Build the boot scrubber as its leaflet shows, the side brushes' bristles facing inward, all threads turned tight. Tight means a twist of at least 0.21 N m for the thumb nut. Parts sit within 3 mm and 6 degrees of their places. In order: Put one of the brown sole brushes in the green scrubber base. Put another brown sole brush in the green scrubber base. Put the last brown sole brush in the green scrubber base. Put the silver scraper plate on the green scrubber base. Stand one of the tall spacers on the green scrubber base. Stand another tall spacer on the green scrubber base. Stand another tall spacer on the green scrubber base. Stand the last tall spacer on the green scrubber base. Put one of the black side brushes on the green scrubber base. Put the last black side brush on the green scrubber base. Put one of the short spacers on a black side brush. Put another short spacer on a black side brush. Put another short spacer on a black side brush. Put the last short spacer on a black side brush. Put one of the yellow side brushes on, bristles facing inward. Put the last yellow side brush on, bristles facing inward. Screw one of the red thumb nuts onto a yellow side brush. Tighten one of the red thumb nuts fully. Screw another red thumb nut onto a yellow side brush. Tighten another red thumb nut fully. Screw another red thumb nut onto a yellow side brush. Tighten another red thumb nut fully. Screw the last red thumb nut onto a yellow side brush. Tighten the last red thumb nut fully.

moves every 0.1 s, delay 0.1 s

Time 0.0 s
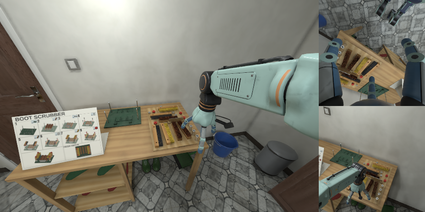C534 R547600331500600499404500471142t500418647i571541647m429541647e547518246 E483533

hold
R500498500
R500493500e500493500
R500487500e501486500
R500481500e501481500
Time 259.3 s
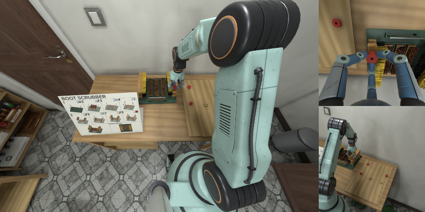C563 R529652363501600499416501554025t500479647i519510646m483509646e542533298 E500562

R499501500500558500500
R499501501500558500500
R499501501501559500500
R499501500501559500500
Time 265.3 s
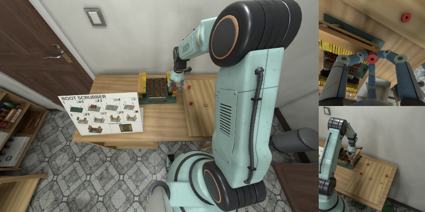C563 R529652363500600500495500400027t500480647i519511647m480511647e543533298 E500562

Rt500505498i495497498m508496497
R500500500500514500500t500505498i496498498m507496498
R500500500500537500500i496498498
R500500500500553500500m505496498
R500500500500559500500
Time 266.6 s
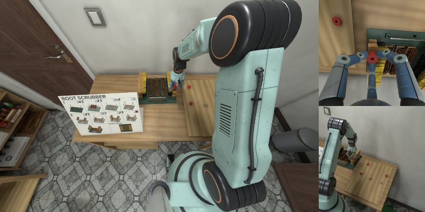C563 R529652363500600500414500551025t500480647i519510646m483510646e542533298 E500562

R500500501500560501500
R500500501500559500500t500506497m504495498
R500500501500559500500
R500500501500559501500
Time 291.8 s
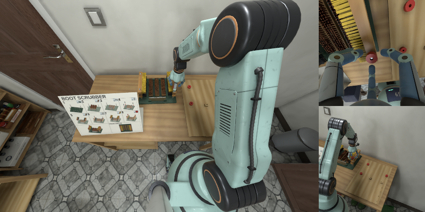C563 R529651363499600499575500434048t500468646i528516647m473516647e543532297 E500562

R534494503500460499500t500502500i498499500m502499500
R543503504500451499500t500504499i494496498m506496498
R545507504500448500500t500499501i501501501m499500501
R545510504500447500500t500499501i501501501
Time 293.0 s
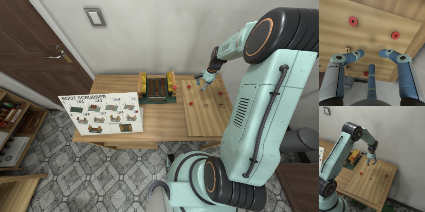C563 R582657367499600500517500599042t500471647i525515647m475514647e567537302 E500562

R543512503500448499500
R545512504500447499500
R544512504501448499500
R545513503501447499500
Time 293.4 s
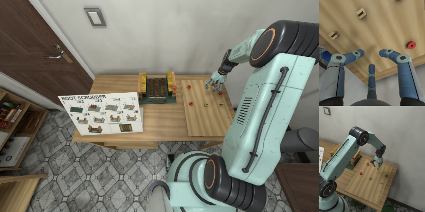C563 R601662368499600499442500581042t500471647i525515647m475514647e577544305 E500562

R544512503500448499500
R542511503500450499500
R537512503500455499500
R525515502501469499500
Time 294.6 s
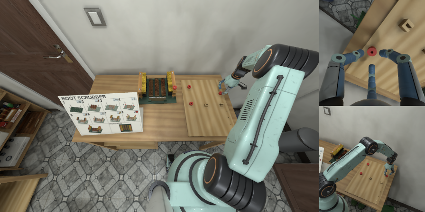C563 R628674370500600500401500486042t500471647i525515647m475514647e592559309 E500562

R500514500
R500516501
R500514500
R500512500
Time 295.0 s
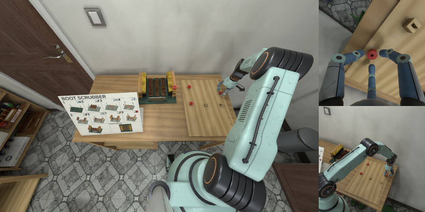C563 R628679370500600500401500486042t500471647i525515647m475514647e593563310 E500562

R500511500
R500507500
hold
hold
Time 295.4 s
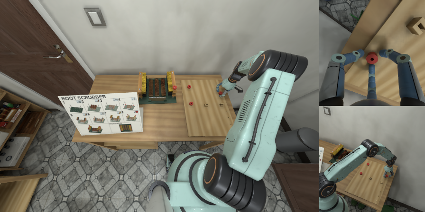C563 R628683370500600500401500486042t500471647i525515647m475514647e593565311 E500562

Rt500506500i495497500m504498500
hold
Rt500506500i495497500m504498500
Rt500506500i495497500m504498500
Rt500506500i495497500m504498500
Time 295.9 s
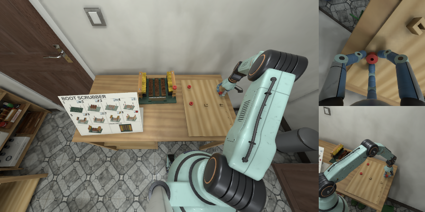C563 R628683370500600500401500486032t500477647i520512647m479512647e594565311 E500562

Rt500506500i495497500m504497500
Rt500502499i497498499m502498499
R500500500t500505497i493495496m506496497
Rt500506496i492495495m507496496
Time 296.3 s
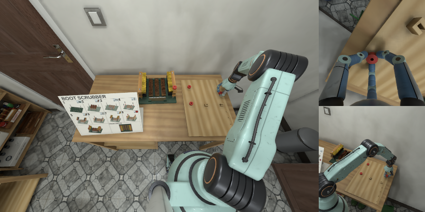C563 R628683370500600500401500486026t500480648i518511648m480511647e594565311 E500562

hold
hold
Rt500506498i493496497
hold
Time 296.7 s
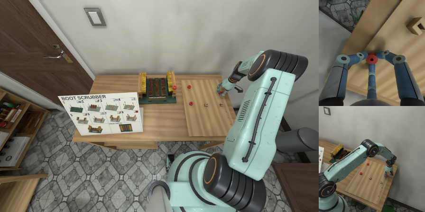C563 R628683370500600500401500486025t500480646i517510646m481511646e594565311 E500562

R500498500
R500487500
R497476501500499500500
R483474505500494500500
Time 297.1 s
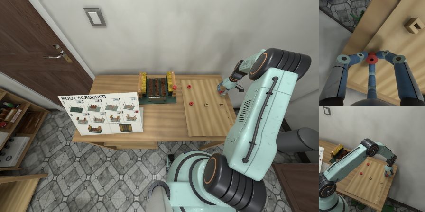C563 R628679370500600500401500486025t500480647i517510647m481511646e593564310 E500562

R467478509500488500500
R457481513500484500500
R452483514500482501500
R450484514499482501500
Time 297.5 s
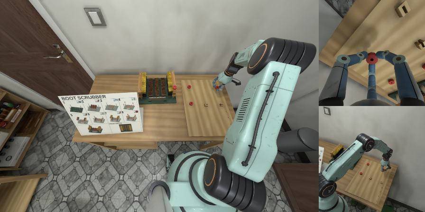C563 R613669375500600500406501467025t500481647i517510647m481511646e585555310 E500562

R451484515500482500500
R450484515500481500500
R450484514500481500500
R451485514500482501500
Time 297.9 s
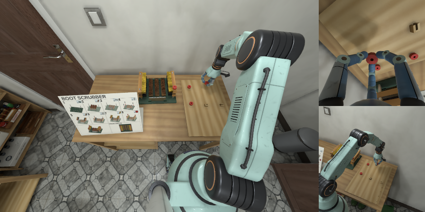C563 R591662381501600500419501441025t500481647i517510647m481511646e573551311 E500562

R451484515500482501500
R451484515500482500500
R450484514500482500500
R450484515500482501500
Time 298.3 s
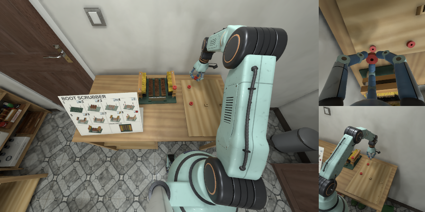C563 R569655388501600500438501421025t500481647i517510647m481511646e562549312 E500562

R451484515500482501500
R451484514500482500500
R451484514500482500500
R452485514500482500500
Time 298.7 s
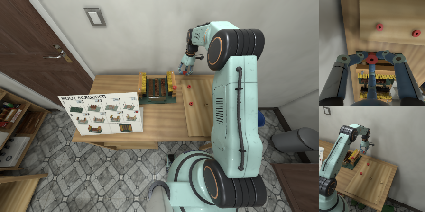C563 R547648394500600500463500407025t500481647i517510647m481511646e552551313 E500562

R454486514500482501500
R465489511500487501500
R475492507500491500500
R488496503500495500500
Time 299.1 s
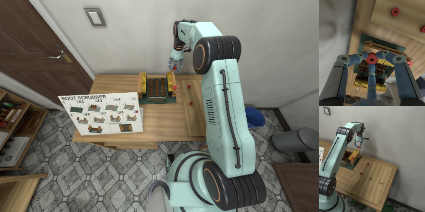C563 R529642399500600500485500401025t500481647i517510647m481511646e543556316 E500562

R496499501
hold
hold
R502509501
R503518501
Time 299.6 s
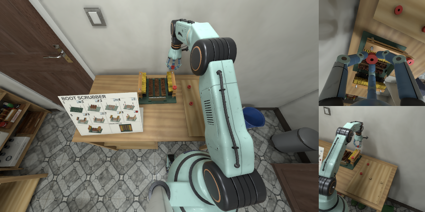C563 R527642400500600500488500401025t500481647i517510647m481511646e541558316 E500562

R502520501
R501516501501500500500
R500511500
R500508500
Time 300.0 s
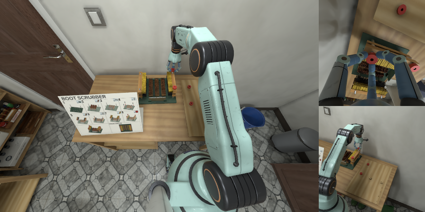C563 R528649400500600500488500401025t500481647i517510647m481511646e541561318 E500562

R500507500
R500506500
R500504500
hold
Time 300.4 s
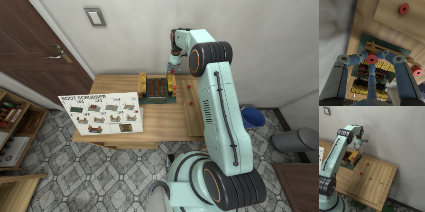C563 R528652400500600501487501401025t500481646i517510647m481511646e541562318 E500562

hold
R500501500500523500500
R500501500500546500500
R500501500500554501500i492497497m506494498
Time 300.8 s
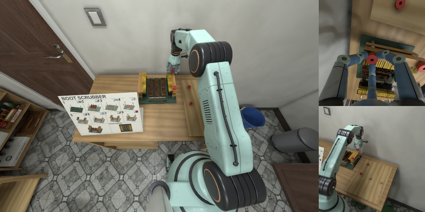C563 R528653400500600501464501407025t500481646i517510647m481512646e541562318 E500562

R500501501500554501500
R500501501500553501500
R500501501500554500500
R500501501500555500500
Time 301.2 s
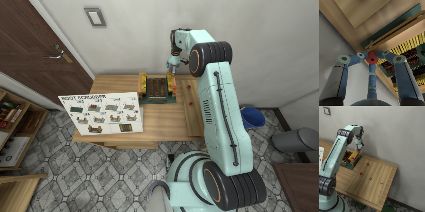C563 R528653400500600501407500462025t500481646i518511647m482512646e541562319 E500562

R500501501500554501500
R500501501501554501500
R500501502501554500500
R500501502500555501500
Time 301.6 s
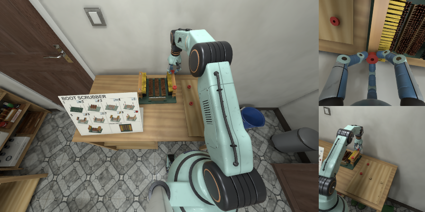C563 R528653400501600501409500542025t500481647i518510647m482511646e541562318 E500562

R501501502500554501500
R501501501500553501500m503495498
R501501501501554501500
R501501502501555500500
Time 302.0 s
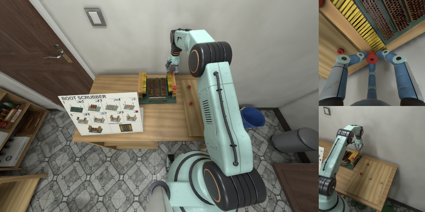C563 R528653400500600500470500595025t500480647i518510647m482511646e541562319 E500562

R501501502500554500500i490498497
R501501501500554501500
R502501501500554501500
R502501501501555501500
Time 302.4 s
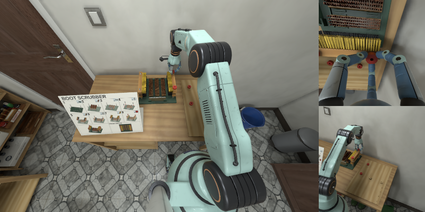C563 R527653400500600500549500587025t500480647i517510647m482510646e541562318 E500562

R502501501501555500500
R502501501500554500500
R502501501500551501500
R502501500500531500500
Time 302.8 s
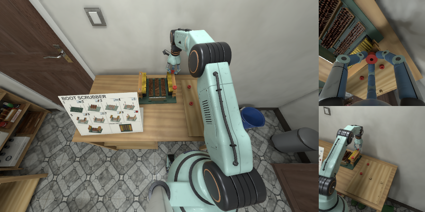C563 R528653400500600500597500524025t500480647i517510647m481510646e541562319 E500562

R501501500500511500500i493498497m506497498
R501501500
hold
Rt500505498i495498498m504498498
Rt500502499i498499499m501499499
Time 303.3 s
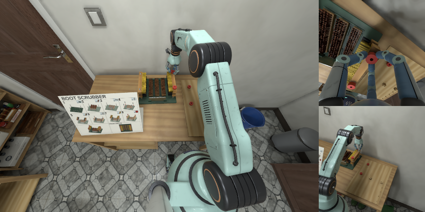C563 R528653400500600500600500505026t500479647i518510647m481510646e541562319 E500562

Rt500499500i501501500m499500500
Rt500497500i502502500m497502500
Rt500495500i504503500m495503500
Rt500494500i506503500
Rt500496500i504502500m498502501
Rt500499500
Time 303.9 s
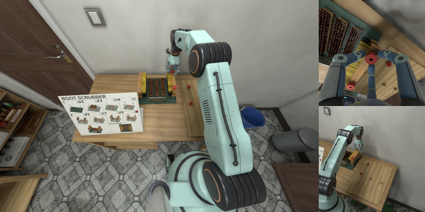C563 R528653400500600500600500505037t500473647i522513647m476513646e541562319 E500562

R500500500500496500500m501501500
R500500500500477500500
R500500500500456499500
R500499500500446499500
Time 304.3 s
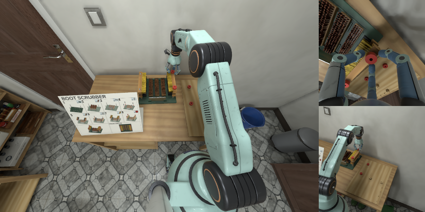C563 R528653400500600500596500529038t500473647i523513647m477514647e541562319 E500562

R500499500500444500500
R500500500499445500500
R500500500499444499500
R499500500500444499500
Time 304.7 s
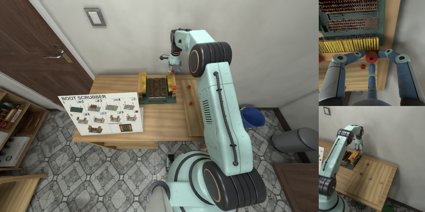C563 R528653400500600500542500591038t500473647i523513647m477514646e541562319 E500562

R500499500500444500500
R500500500500444500500
R500500500500445500500
R500500500500445499500
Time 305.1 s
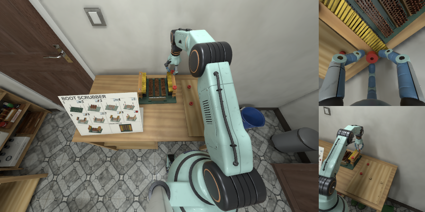C563 R528653400500600501459499591038t500473647i523513647m477514646e541562318 E500562

R500500499500445499500
R500500499500444499500
R500500500500445499500
R500500500499444499500
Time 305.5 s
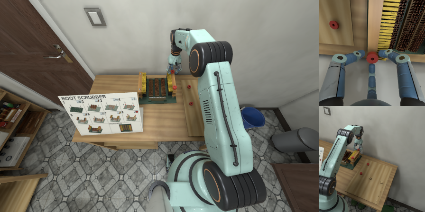C563 R528652400500600501405500530038t500473647i523513647m477514646e541562318 E500562

R500500500499445500500
R500499500500445500500
R500499500500445500500
R499499500500444500500
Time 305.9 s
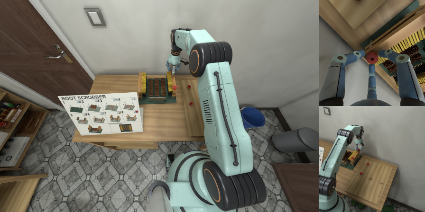C563 R528652400500600500414500449038t500473647i523513647m477514646e541562318 E500562

R500500500500444500500
R500500500501445499500
R500500500501448499500t500506500i495497500m504497500
R500500500500467500500
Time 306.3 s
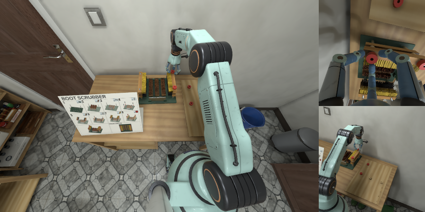C563 R528652400500600500480500402037t500473647i523513647m477514646e541562318 E500562

R500500500t500506500i495497500m504497500
Rt500506500i495497500m504498500
Rt500504500i495497500m504498500
Rt500503498i497498498m503498498
R500500500500500500500t500506497i493496496m507496497
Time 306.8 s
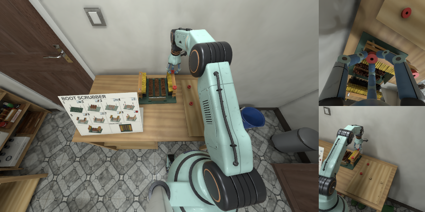C563 R528652400500600500499500400026t500480647i518510647m481511647e541562318 E500562

Ri492496495m507496496
R500500500500504500500
R500500500500523500500t500506497i493496497
R500499500500544500500
R500499500500554500500
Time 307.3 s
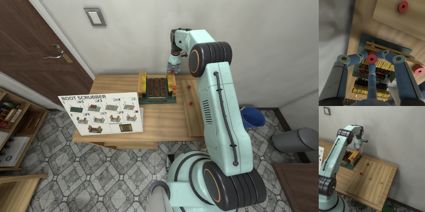C563 R528652400500600500474500403025t500480647i518510647m482511646e541562318 E500562

R500500500500555500500
R500500500500555501500
R500499500500556501500m505494498
R500499500500555500500
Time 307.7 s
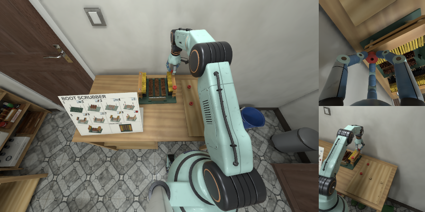C563 R528652400500600500411500455025t500480646i518510647m482512646e541562318 E500562

R500500500500555500500
R500500500500555500500
R500500500500555501500t500506498i491497496m505495497
R500500500500555501500
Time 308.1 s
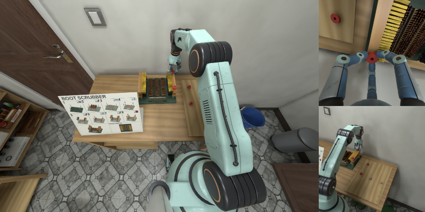C563 R528652400500600500407500536025t500480646i518510647m482511647e541562318 E500562

R500500500500556500500
R500500500500556500500
R501500501500556501500
R501500501500555501500
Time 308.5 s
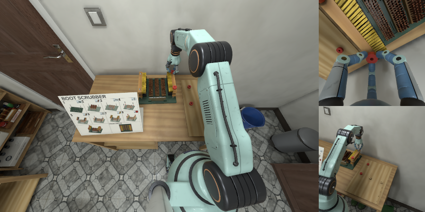C563 R527652400500600500465500594025t500480647i518510647m482511646e541562318 E500562

R501500500500554500500
R501500500500555500500
R501500500500556501500
R501499500500555501500
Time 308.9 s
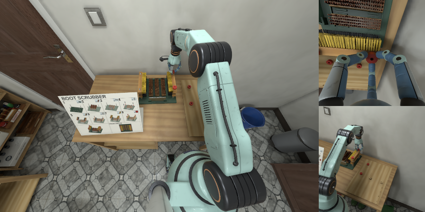C563 R528652400500600500547500589025t500480647i518510647m482511646e541562318 E500562

R501499500500556500500
R501500500500555500500
R501500500500551500500
R501500500500532500500
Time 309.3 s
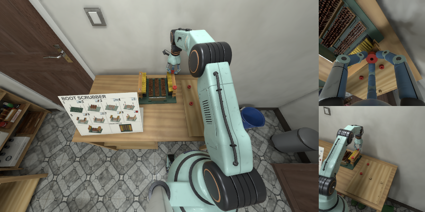C563 R528653400500600500597500525025t500480647i518510646m482510646e541562318 E500562

hold
hold
R501499499500500500500
hold
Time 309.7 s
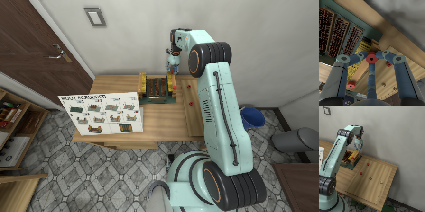C563 R528653400500600500600500506025t500480647i517510646m482510646e541562319 E500562

Rt500505498i494498498m504496498
Rt500502499i498499499m501499499
Rt500499500i501501500m499501500
R500500500t500497500i502502500m497502500
R500500500t500495500i504503500m495503500
Rt500494499i504503499
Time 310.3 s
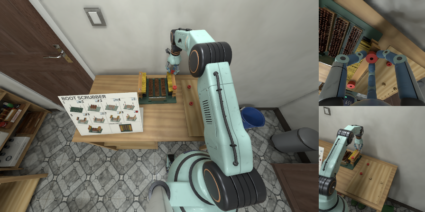C563 R528652400500600500600500506030t500477647i520511647m480511646e541562318 E500562

Rt500497500i503502500
hold
R500500500500496500500
R500500500500477500500
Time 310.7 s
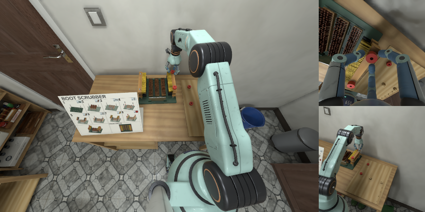C563 R528652400500600500600500507038t500473647i523513647m477513646e541562318 E500562

R500500500500456500500
R500500500500447500500
R500500500500445500500
R500500500500444500500
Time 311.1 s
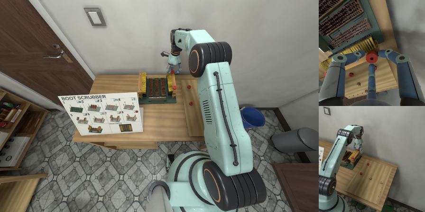C563 R528652400500600500575500566038t500473647i523513647m476514646e541562318 E500562

R500500500500445500500
R500500500500445499500
R500500500500445499500
R500500500500445500500
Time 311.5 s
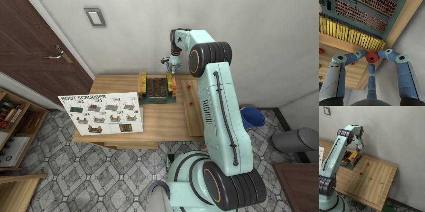C563 R528652400500600500500500600038t500473647i523513647m476514646e541562318 E500562

R500500500500445500500
R500500500500444500500
R500500500500445500500
R500500500500446499500
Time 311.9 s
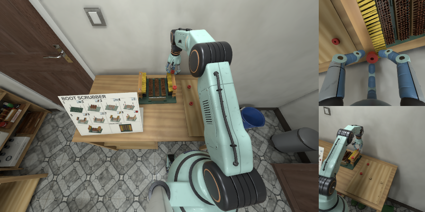C563 R528652400500600500426500567038t500473647i523513647m476514646e541562318 E500562

R500500500500445499500
R500500500500444500500
R500500500500445500500
R500500500500446500500
